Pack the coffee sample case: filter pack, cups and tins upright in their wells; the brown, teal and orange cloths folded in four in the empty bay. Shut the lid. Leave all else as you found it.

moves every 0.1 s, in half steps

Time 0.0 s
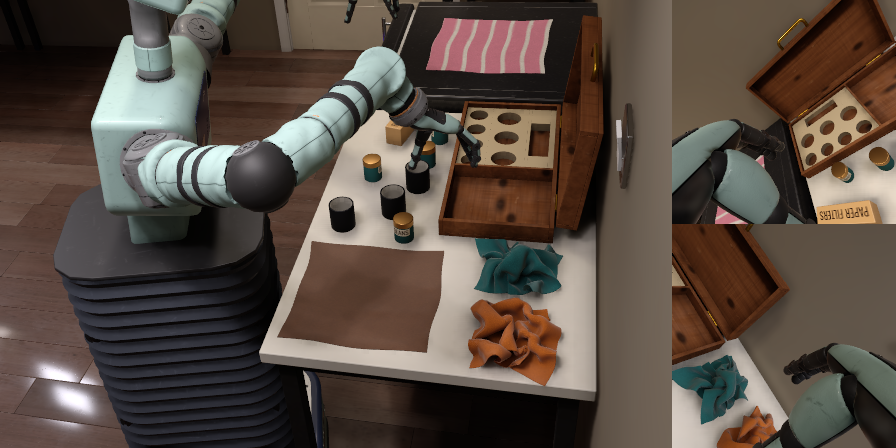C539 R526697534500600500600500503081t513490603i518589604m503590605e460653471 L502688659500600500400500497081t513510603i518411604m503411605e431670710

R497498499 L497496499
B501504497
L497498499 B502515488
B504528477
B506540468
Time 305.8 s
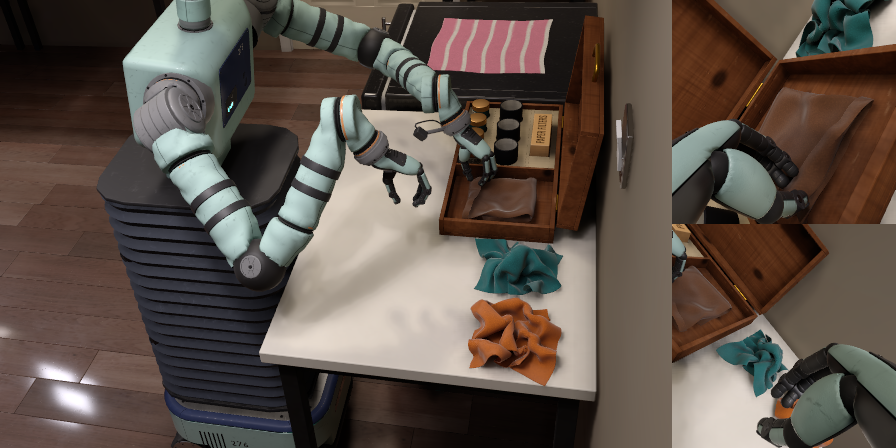C539 R511725548500600499599499486021t513523604i518556605m503556605e444733519 L551762608500600500416500554013t513473605i518448605m504448605e502722690

Lt502484495i499509497m500505498
Lt500497499i500501500m500501500
Lt500494498i500503499m500502499
Lt499504503i500499502m500502501
Lt499502502i500501501m500503501
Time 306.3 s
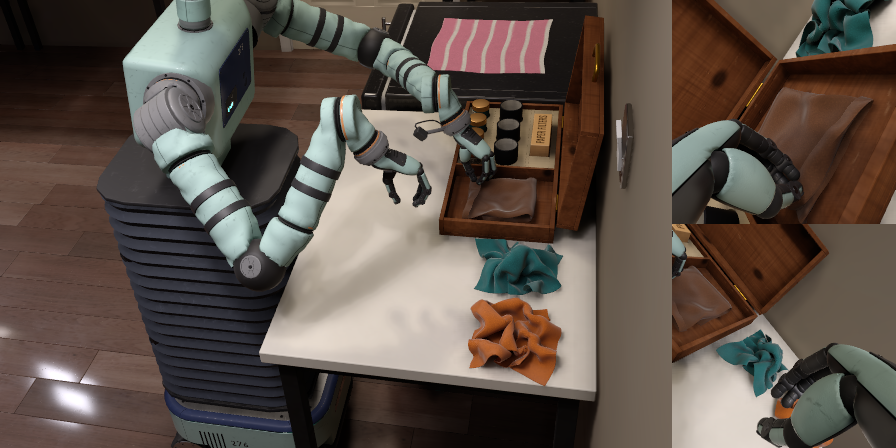C539 R511725548500600499599499486021t513523604i518556605m503556605e444733519 L551762608500600500416500554002t513466603i517452605m504452605e502722690

Lt499501502i500501501m500503501
Lt500497500i500504500m500505500
Lt500496500i500504500m500505500
Lt500495500i500505500m500505500
Li500505500m500505500
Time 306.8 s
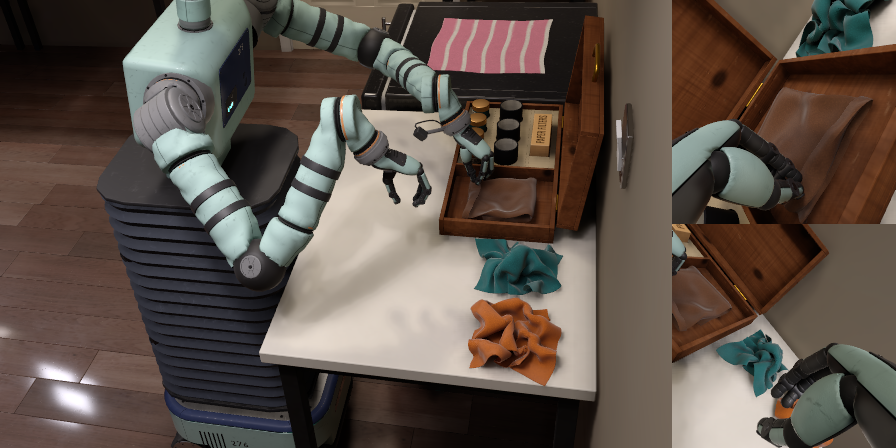C539 R511725548500600499599499486021t513523604i518556605m503556605e444733519 L551762608500600500416500554000t513465605i518456606m504458606e502722690

Lt500495500i500506499m500505500
Lt500492499i500504499m500502499
Lt502481493i499512495m500506496
Lt504469485i497520490m501511493
Lt505466482i496523488m502513493
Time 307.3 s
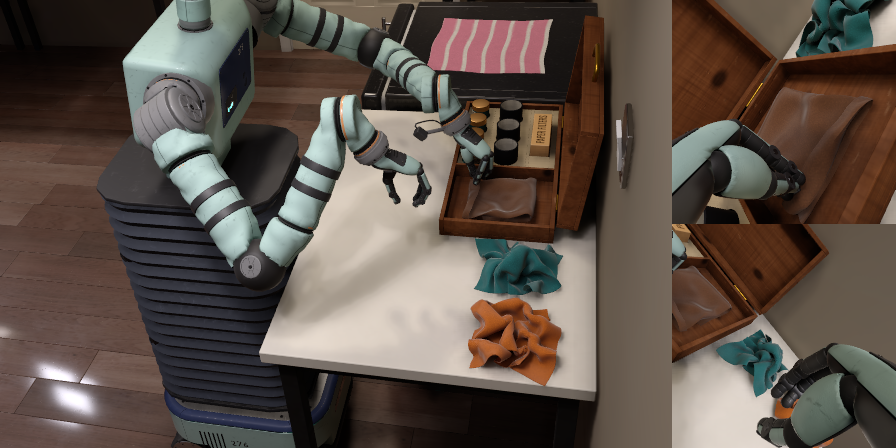C539 R511725548500600499599499486021t513523604i518556605m503556605e444733519 L551762608500600500416500554000t512458604i519460605m503462605e502722690

Lm502511494
hold
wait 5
L498490501
L499480498499498498500
L501470497
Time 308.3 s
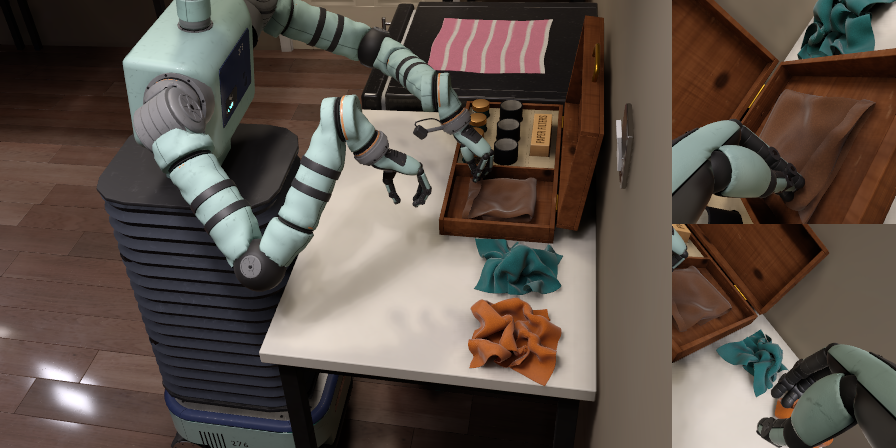C539 R511725548500600499599499486021t513523604i518556605m503556605e444733519 L551760608500600500416500554000t511458604i518461604m503462605e502721690

L500462496500496500500
L500456496
L500456496500496500500
L500456496500496500500t501506501i500497501m500496501
L500454496500496500500t500506500i501497501
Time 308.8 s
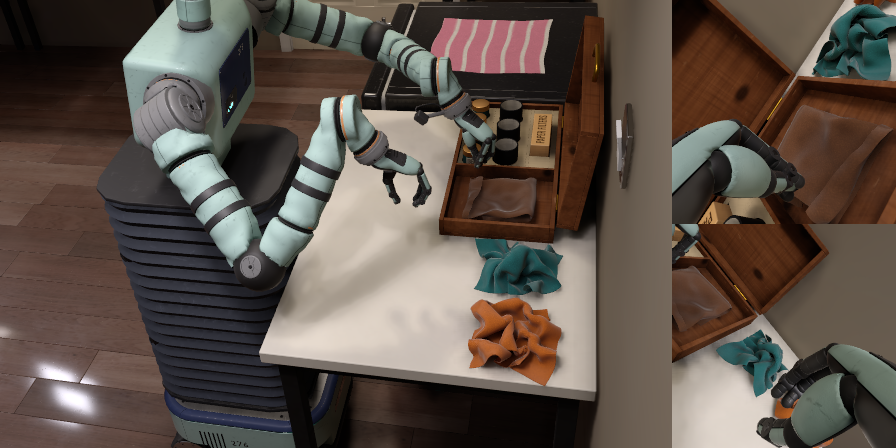C539 R511725548500600499599499486021t513523604i518556605m503556605e444733519 L551750607500600500414500551000t511458604i518460605m503462605e505717688

L500454496500496500500i501498501
L500456496500496500500
L500456496500496500500t499501499i500501499m500499500
L501460497500496500500t499502500
L501468497t499501500
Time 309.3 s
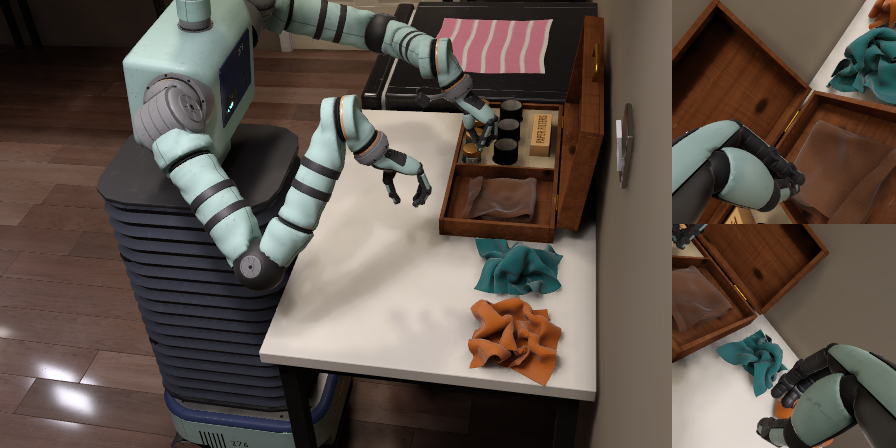C539 R511725548500600499599499486021t513523604i518556605m503556605e444733519 L552738605500600500412500547000t512461602i519459605m503460604e507711685

L499478498500498500500t499500500i501500500
L498486501t499500499i501499500m499498501
hold
hold
Lt498500500
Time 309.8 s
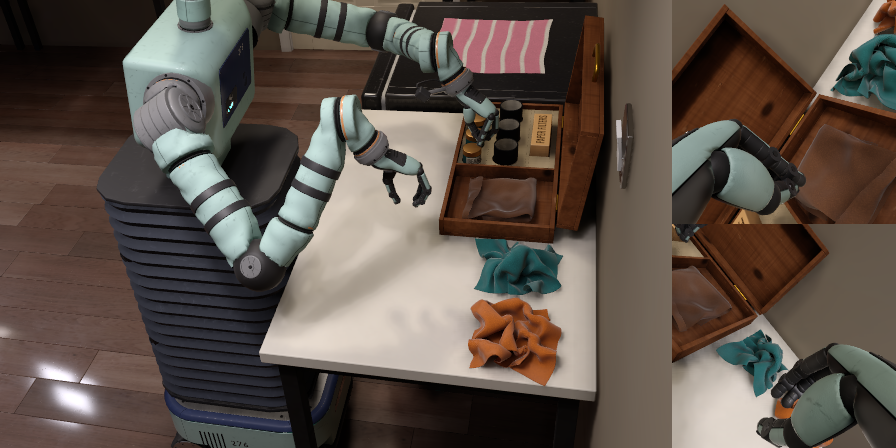C539 R511725548500600499599499486021t513523604i518556605m503556605e444733519 L552736605500600500412500547000t511461602i520461605m502460604e508709684

L498500501i501498501
L497506504t498503500i502496501m499497501
L496512505500502500500t498506501i502494502m499495502
L496522506500504500500t498512501i501490502m499491502
L496532509500506500500t498508501i501493502m499494501
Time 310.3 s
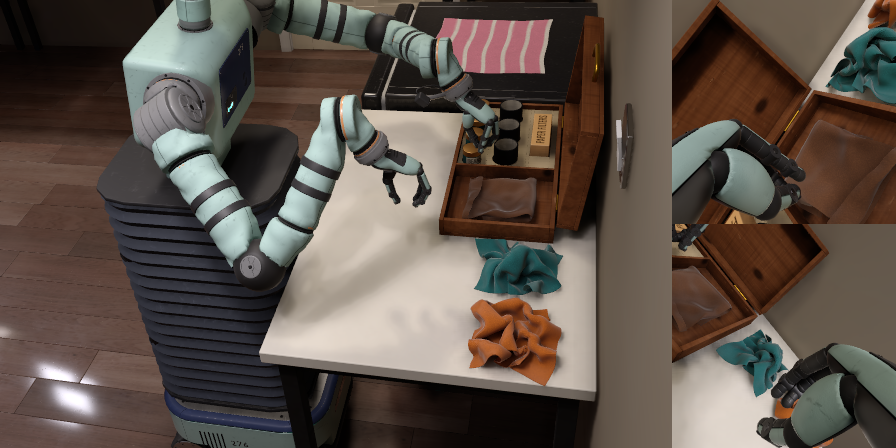C539 R511725547500600499599499486021t513523604i518556605m503556605e444733519 L552740605500600500413500549001t510468603i521454607m501454606e507711685

L497536511500506500500t500509501i500492501m501493500
L496538509500506500500t501502501m501497500
L496540509500506500500t502505501i499491501m501494500
L496538509499504498500t501501500i499496499m501498499
L496534509499504498500t501504500i499494499m501496499
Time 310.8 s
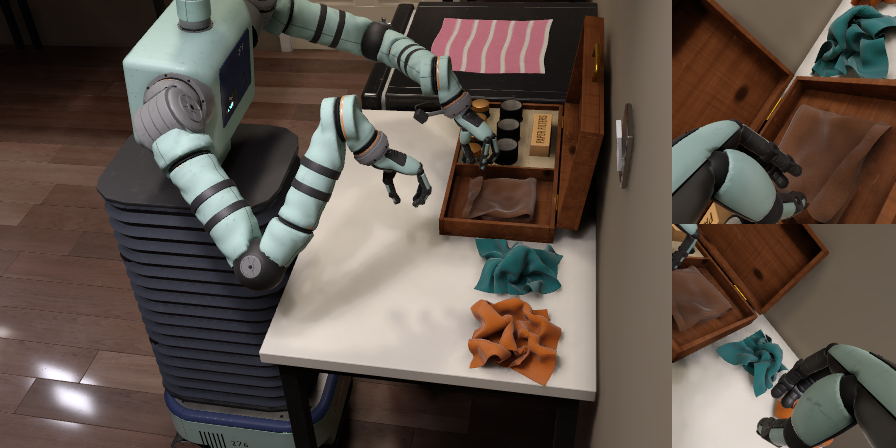C539 R511725548500600499599499486021t513523604i518556605m503556605e444733519 L551752608500600500415500553013t511474604i520449607m503448606e504717689

L496528506500504500500i499496498
L497524504t501502501i499497499
R498498501 L497522504
L497520504t502500501i499500499
L498520501
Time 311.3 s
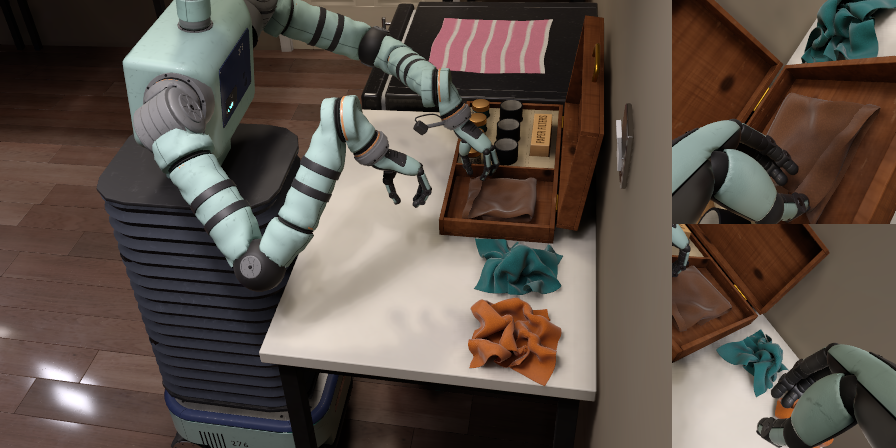C539 R511726547500600499599499486021t513523604i518556605m503556605e444733520 L551759608500600500416500554018t512476605i518446605m503445605e502721690

L498518501
L496518502
L496514502
L498506501
L498500501
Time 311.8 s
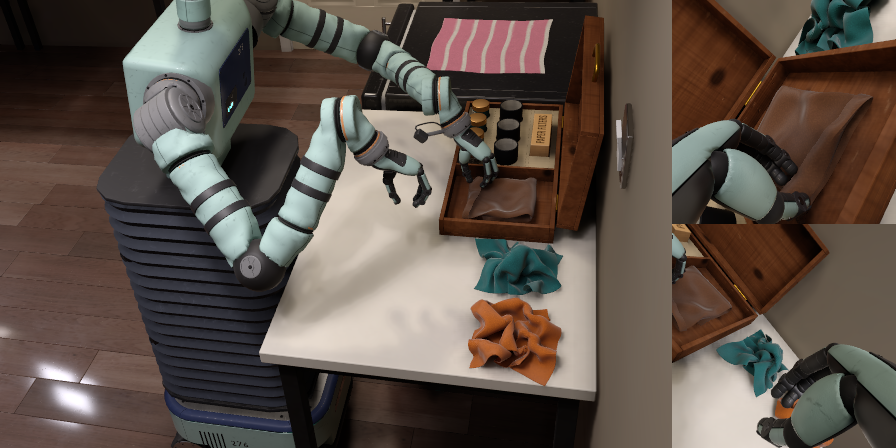C539 R511726548500600499599499486021t513523604i518556605m503556605e444733520 L551763608500600500416500554018t513476605i518445605m503445605e501723689

L498498501
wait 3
L498498501
L498500501
L499500503
L499500503
